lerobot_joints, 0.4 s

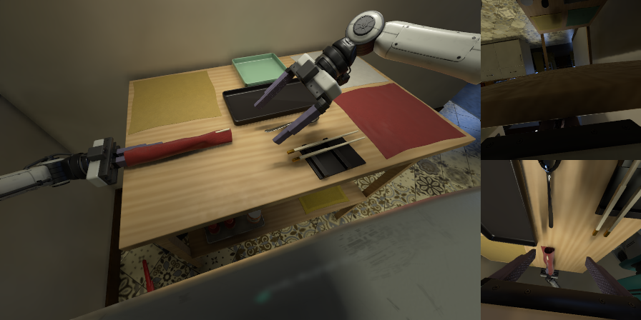R joints 90 65 -94 94 132 -67 -71, 472 -204 84, 1 71 -71, -100 0 -1, 126. L joints 76 37 -122 59 26 75 48, 517 98 21, -1 -100 0, 100 -1 0, 12. Torso joints 314. Base. Head -17 54. Camera 139 -22 423, 56 -17 -81, -30 -96 0
{"right_j1.pos": 90.2, "right_j2.pos": 64.9, "right_j3.pos": -93.9, "right_j4.pos": 94.0, "right_j5.pos": 131.7, "right_j6.pos": -66.7, "right_j7.pos": -71.2, "right_grip.pos": 99, "left_j1.pos": 75.5, "left_j2.pos": 37.5, "left_j3.pos": -122.1, "left_j4.pos": 58.7, "left_j5.pos": 25.6, "left_j6.pos": 75.1, "left_j7.pos": 47.7, "left_grip.pos": 9, "t1.pos": 313.8, "forward.pos": 0.0, "left.pos": 0.0, "turn_left.pos": 0.0, "pan.pos": -17.2, "tilt.pos": 54.3}

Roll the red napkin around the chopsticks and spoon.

{"right_j1.pos": 90.2, "right_j2.pos": 64.8, "right_j3.pos": -93.9, "right_j4.pos": 93.8, "right_j5.pos": 131.7, "right_j6.pos": -66.8, "right_j7.pos": -71.2, "right_grip.pos": 99, "left_j1.pos": 74.9, "left_j2.pos": 37.2, "left_j3.pos": -122.0, "left_j4.pos": 58.0, "left_j5.pos": 25.5, "left_j6.pos": 75.4, "left_j7.pos": 47.4, "left_grip.pos": 6, "t1.pos": 313.6, "forward.pos": -0.2, "left.pos": 0.0, "turn_left.pos": 0.0, "pan.pos": -17.2, "tilt.pos": 54.3}
